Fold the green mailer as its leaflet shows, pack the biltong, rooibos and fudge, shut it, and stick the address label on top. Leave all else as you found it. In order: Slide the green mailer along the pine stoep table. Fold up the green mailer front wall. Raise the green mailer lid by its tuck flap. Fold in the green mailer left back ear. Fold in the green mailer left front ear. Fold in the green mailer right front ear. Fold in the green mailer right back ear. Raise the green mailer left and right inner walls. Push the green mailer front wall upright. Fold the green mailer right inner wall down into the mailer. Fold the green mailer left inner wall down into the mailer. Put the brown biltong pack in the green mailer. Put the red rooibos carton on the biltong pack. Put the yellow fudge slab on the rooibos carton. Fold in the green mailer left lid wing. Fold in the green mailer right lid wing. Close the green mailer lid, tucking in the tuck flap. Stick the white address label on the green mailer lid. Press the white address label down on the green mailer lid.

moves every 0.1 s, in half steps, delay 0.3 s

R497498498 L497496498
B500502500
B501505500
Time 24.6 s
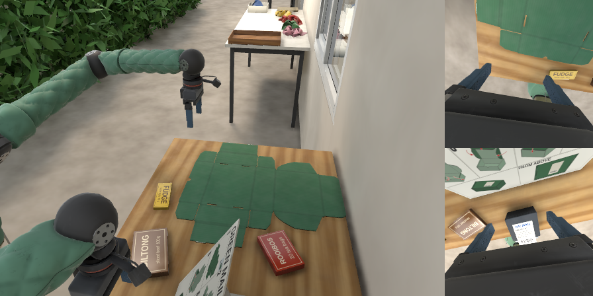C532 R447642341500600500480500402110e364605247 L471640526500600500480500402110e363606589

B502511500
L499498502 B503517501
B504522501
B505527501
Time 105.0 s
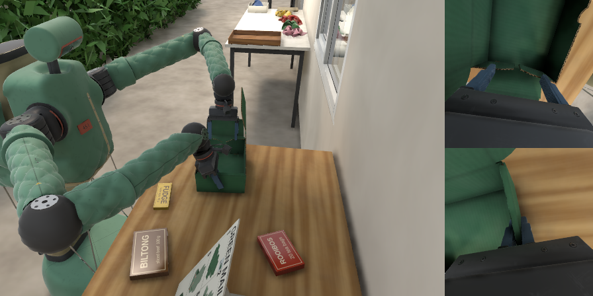C532 R497682479545589498494501400010e407621373 L498669540499598482400500507094e469600672

R500530493
R500534490e502512501
R501530491
R501528491501500496497
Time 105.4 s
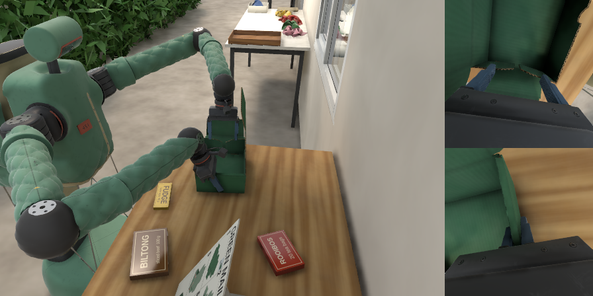C532 R496684479544590498494500400009e407623373 L498669540499598482400500507094e469600672

hold
hold
hold
hold
hold
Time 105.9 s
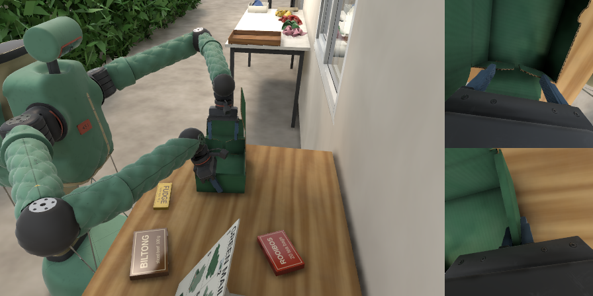C532 R496685479543590498494500400009e407621373 L498669540499598482400500507094e469601672

R504518491 L498496499
R504510491 L498478499
L499456497e497480498
R502508494 L497442501500496500493e494474498
L494446513499470504500e488476507
L493460524499442512486e483482518
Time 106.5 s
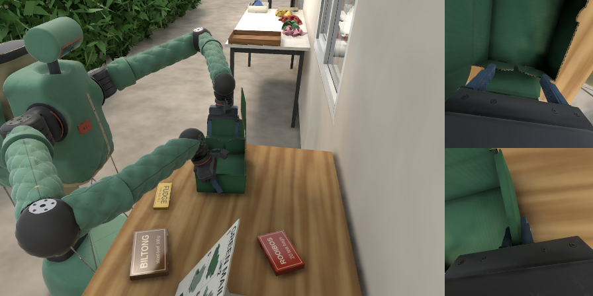C532 R496685478543590498494500400009e406621373 L498665540499598482400500507095e468599672

L491466530499430516500e480484523
L493466532499426516493e478484526
L495468533499426516500e478484526
L498472535499426516493e478486526
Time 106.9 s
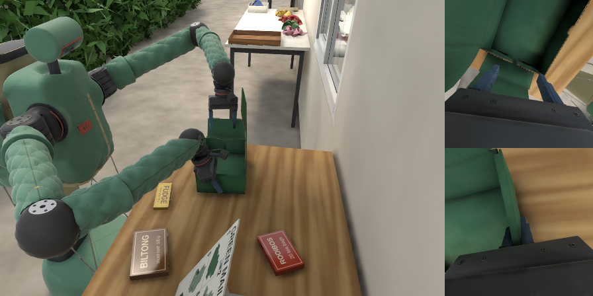C532 R496685478543590498493500400009e406621373 L497656544498598481404493473081e464593676

L503476536497428515500e476488525
L506478538497426515493e475492526
L510484543496428517500e475498529
L512490549493430517500e471508539
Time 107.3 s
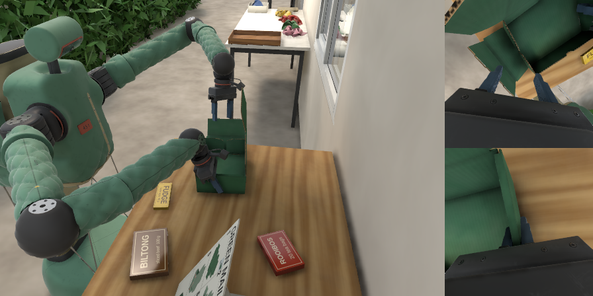C532 R496685478543590497493500400009e406621373 L497650552498598479435482426067e457589683

L512506564482440517500e458538566
L512524578467450516503e439568594
L509542586453472512500e423592607
L502552579448492506500e418604599
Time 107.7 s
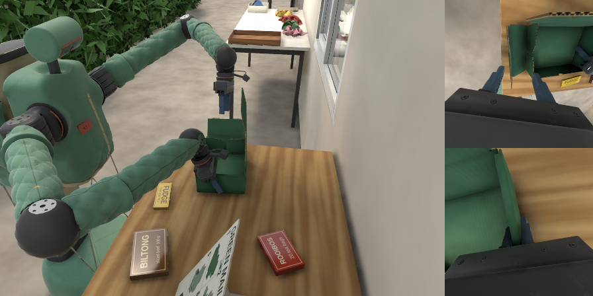C532 R496685478543590498494500400009e407621373 L500649563498596471481471406060e449591694

R499510497500500493500 L500560546457500502500e447590563
R501510496 L500566507473500501500e486564524
L499560470488500499500e520530492
L496546456e536512476
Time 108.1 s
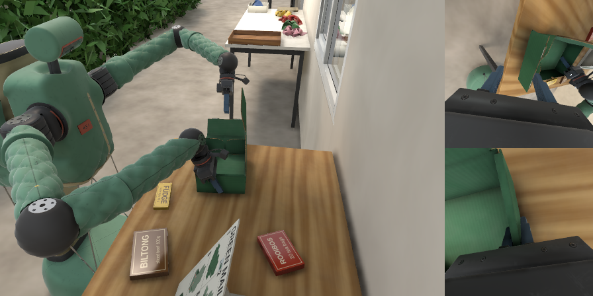C532 R496685478543590497493500400009e406622373 L502660578496580440495440420063e433610715

L495526468e528502480
L496506488500500500500
hold
hold
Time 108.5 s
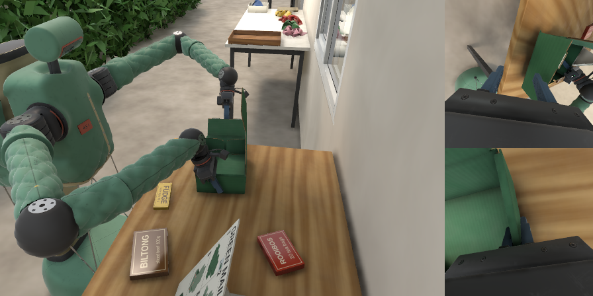C532 R496685478542590497493500400009e406621373 L502670572496577436495436423063e436614713

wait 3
L498496496
hold
L498496496
hold
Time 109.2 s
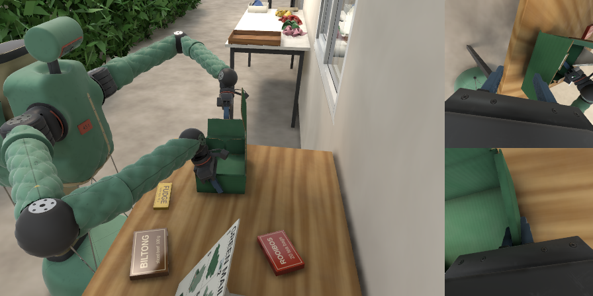C532 R496685478543590497493500400009e406621373 L501670572496577436495436423063e436614713

hold
L499500487
L499504473497500501500
L499502456483500500500
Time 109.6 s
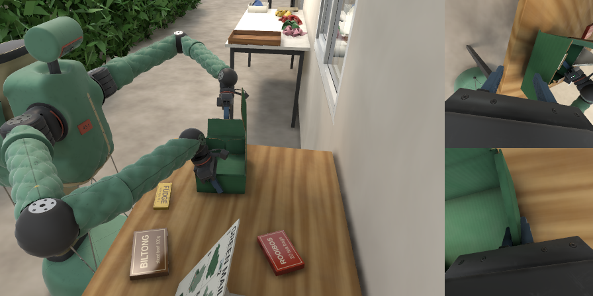C532 R496685478543590497493500400009e406621373 L501670572496577436495436423063e436614713

L497496445471500500500
L495486436470500501500e527524482
L495476429476500500500
L494478426483500500500
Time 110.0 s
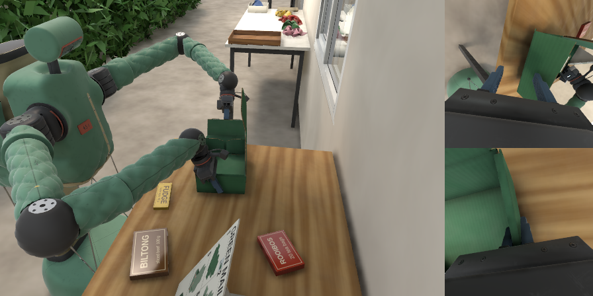C532 R496685478542590497493500400009e406621373 L501671563496569428496428431063e440617711

L493486428488500499500
L496494432500500500500e552480448
L495500436513500499500
L496504449520500499500
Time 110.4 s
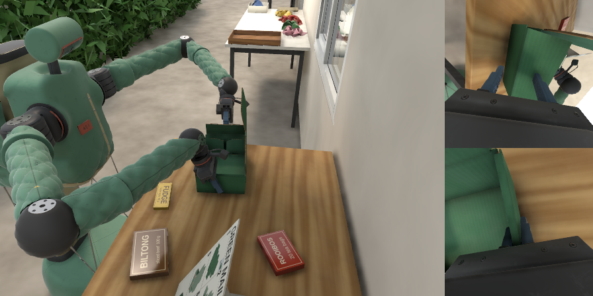C532 R496685478543590497493500400009e406622373 L500667549495559419496419441063e447618705

L495510461526500498493
L495512475533500498500
L496512488540500498488
L499516494546500497500e533416419
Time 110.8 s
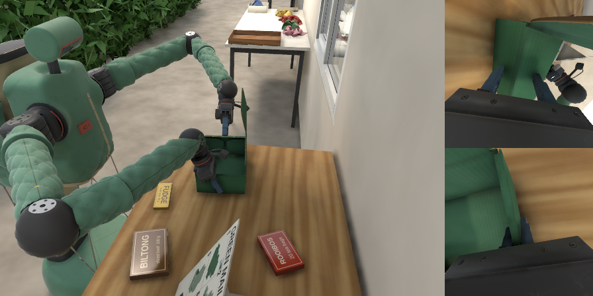C532 R496685478543590497493500400009e406621373 L500668537495569427496427431063e456607693

L499520494546500497490e533420411
L498526499546500497500e532432410
L497528501544500499490e531442408
L498528506542500499486e527448410
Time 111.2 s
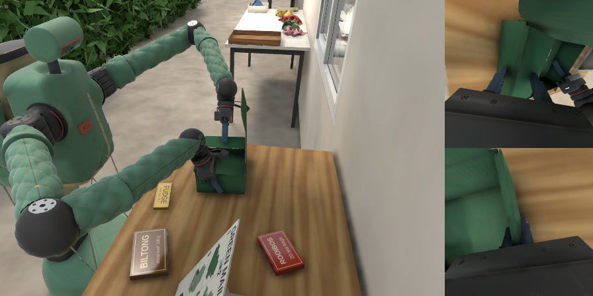C532 R496685477543590497493500400009e406621373 L500672537497588452494452413042e461590678

L498528506542498495490e526452409
L502528511540496474490e518458420
L507526514536496450490e509458429
L507528512520496439490e503462442
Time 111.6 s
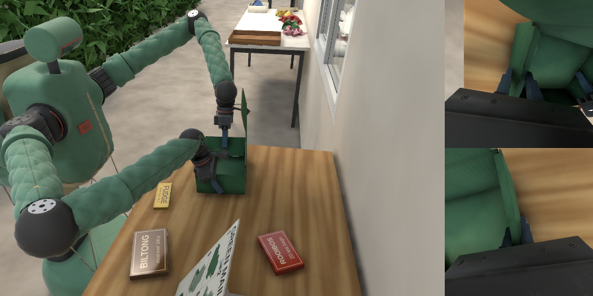C532 R496685477543590497493500400009e406621373 L500676538500598482494482402025e465576660

L502528508505498438500e503474456
L498530506499500463500e512508479
R502510501500498493495 L498532506499500487500e521536497
L498532506501500498497e527548506
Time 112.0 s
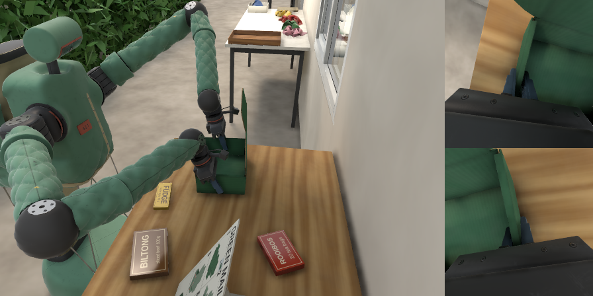C532 R496685477543590497493500400009e407621373 L501680539540591498494500400012e464566649

R502510501 L500528507e525548510
R502514501 L499532509e524552511
R502518501 L499534509e522550510
R502524501 L502532508
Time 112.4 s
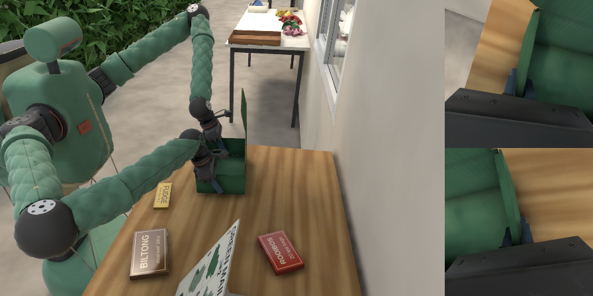C532 R496685477543590497493500400009e406621373 L501684540545589497493500400011e467572650

R502528501 L503528507498500496495
L503526507499500494500
hold
hold
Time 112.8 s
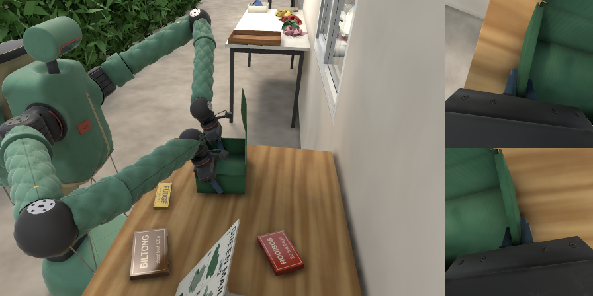C532 R496685477543590497493500400009e407621373 L500685540543590497494500400009e468576652

hold
hold
R503506502500500493517 L503504502502500494517
R504486505500500493527 L504484498502500494527
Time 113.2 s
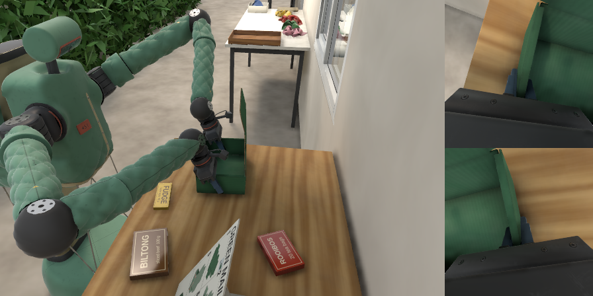C532 R496685477543590497493500400009e407622373 L500685540543590497494500400009e468576653

R504474505499500497500 L502474497499500497500
R499466502501500503508 L496464499499500504525
R492442502500500514500 L491444503500500514500e487480508
R484422502502500526505 L485424504500500524505
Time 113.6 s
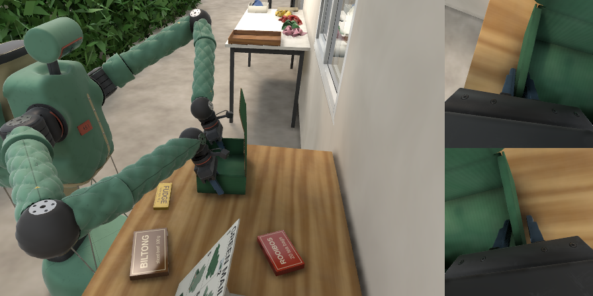C532 R497683478543590497493500400036e407621373 L502683539543590498494500400036e467575653

R475406505501500530500e513454516 L476408503501500530500
R471404504501500527500e510452517 L469406503501500527500
R481410504500500517500 L480410501500500517500
R491428503 L492428502
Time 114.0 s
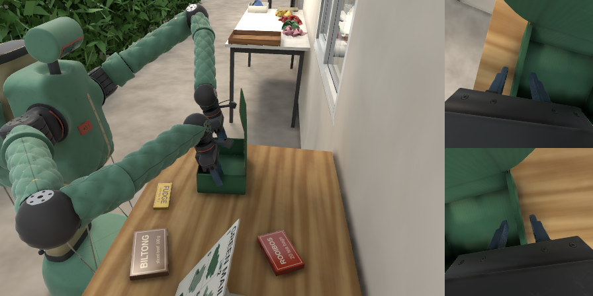C532 R494668478528596498493500400045e407613375 L498668539528596499493500400046e463570657

R499458502 L499458502
hold
hold
hold
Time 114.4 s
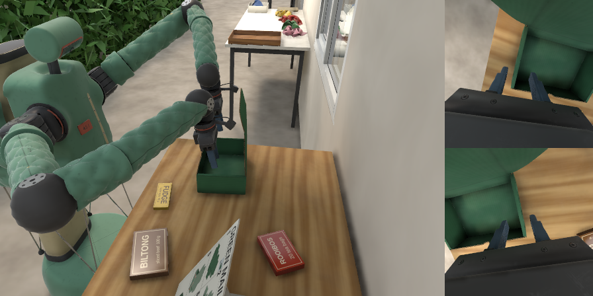C532 R492653478521598499493500400045e407606376 L496653540521598499493500400046e459565660

hold
L496498502
R497498501 L495498504
L496500507
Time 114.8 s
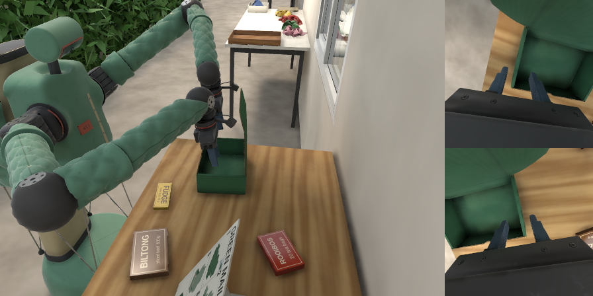C532 R492653478521598499493500400045e408606376 L496653540521598499493500400046e459566660

R497498501
hold
L499498502
hold
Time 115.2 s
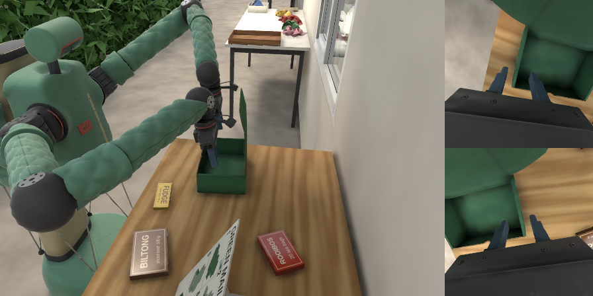C532 R492653478521598499493500400045e407606376 L496653540521598499493500400046e459566660

B498499501
B490495506
B476489513
B463483520
B455478525
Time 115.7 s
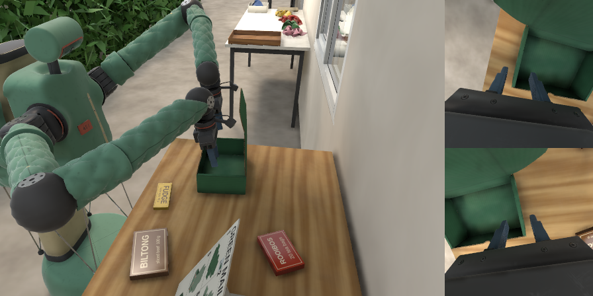C532 R491654478520598499494500400045e406606376 L495654541520598499494500400046e456566661

B453478526
B456480524
B466484519
B478489512
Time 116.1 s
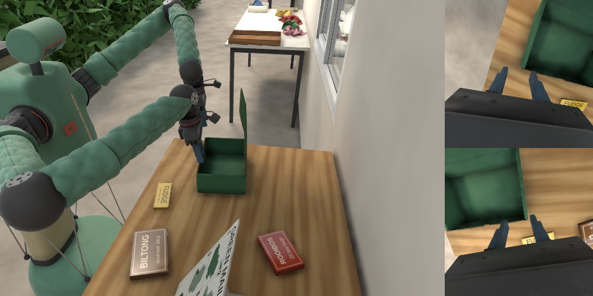C532 R475652484521598500501500400045e399606376 L474652547521598500501500400046e429565664

hold
hold
hold
hold
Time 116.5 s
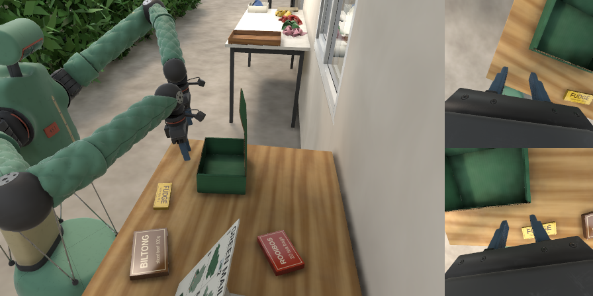C532 R468654486521598501505500400045e396606377 L465653549521598501505500400046e415566664

hold
hold
hold
hold
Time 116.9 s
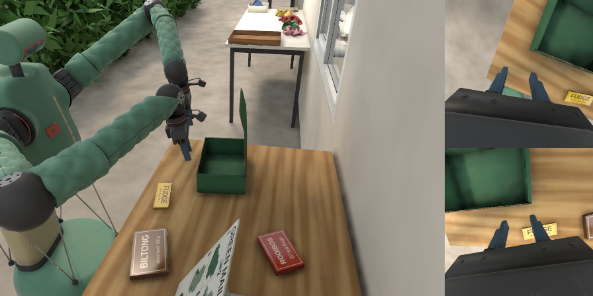C532 R468653487521598501505500400045e395606376 L465653549521598501505500400046e414566664

hold
hold
R484504456503524502510
R472512409506550506519
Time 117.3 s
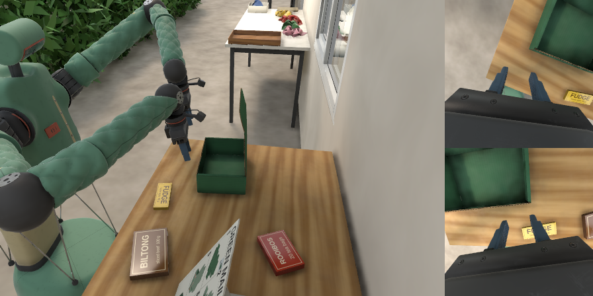C532 R468654487521598501505500400045e395606376 L465654549521598501505500400046e414566664

R468516387504560508500e431526441
R468514391504558508526e431520448
R470514395504558508500e428524449
R468516394504560508509e429528455
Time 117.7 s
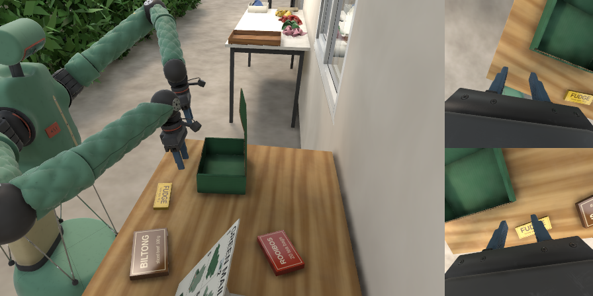C532 R463656471517598498476503403064e384610367 L465653549521598501505500400046e414566664

R470516395504560508500e428530456
R470514395504558508510e426524459
R468514391504560508500
R467514395506558506510
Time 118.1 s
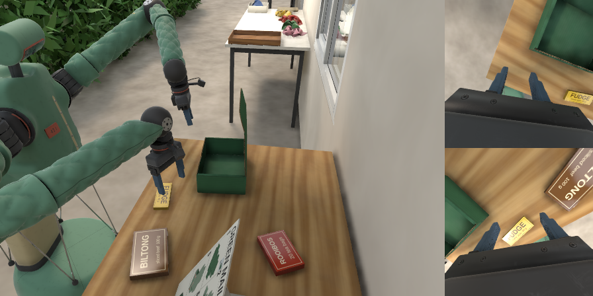C532 R457660448511599496436504423084e367615356 L465653549521598501505500400046e414566664

R467516395506558506500
R471520400504556508506
R476540414504548508500
R481556439504536505500
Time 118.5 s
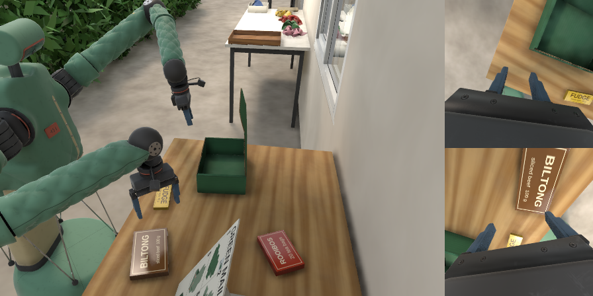C532 R449664425504600498409503458104e348621349 L465653549521598501505500400046e414566664

R488542468501520503500
R497512491
hold
hold
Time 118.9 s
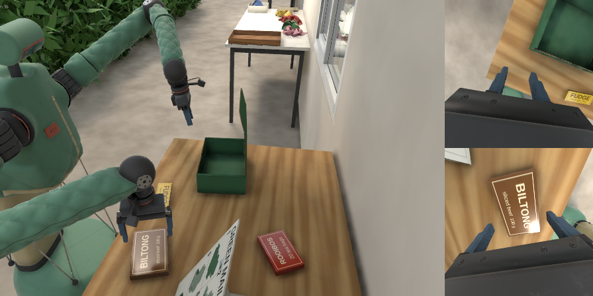C532 R445674411500600500401500484110e338627346 L465653549521598501505500400046e414566665

hold
hold
hold
hold
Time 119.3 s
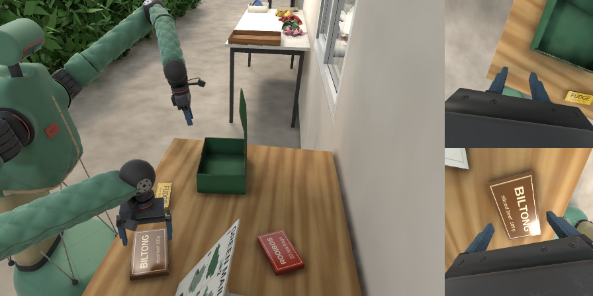C532 R446674410500600500401500484110e338627346 L465654549521598501505500400046e415566665

R499494502
hold
hold
hold
R499526502e504496501
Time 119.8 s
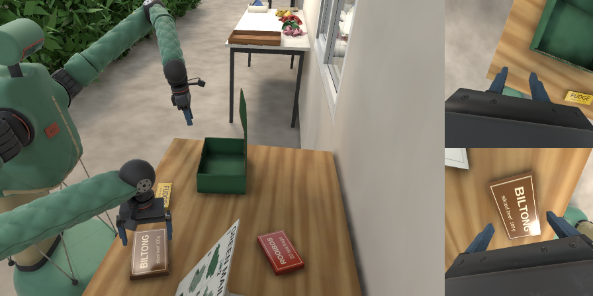C532 R446673410500600500401500484110e338627346 L465653549521598501505500400046e415566665

R498552499e503502499
R498554499e509510501
R499540502
R498526503
R496514502
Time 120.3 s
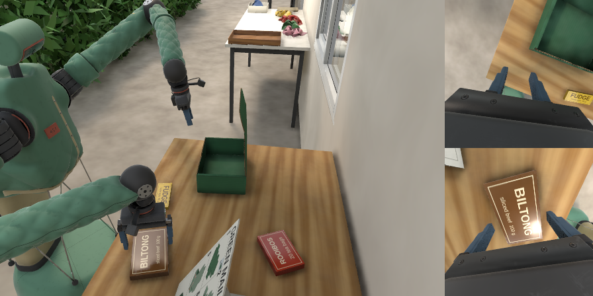C532 R446681410500600500401500484110e337627346 L465653549521598501505500400046e415566664

R499504502
R499498502
hold
R499496502501500498478
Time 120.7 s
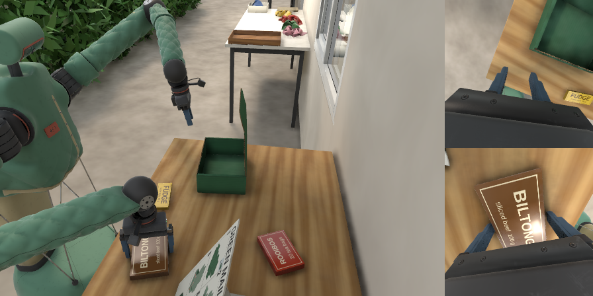C532 R446687410500600500401500484110e337628345 L465654549521598501505500400046e415566665

hold
hold
hold
R499494502
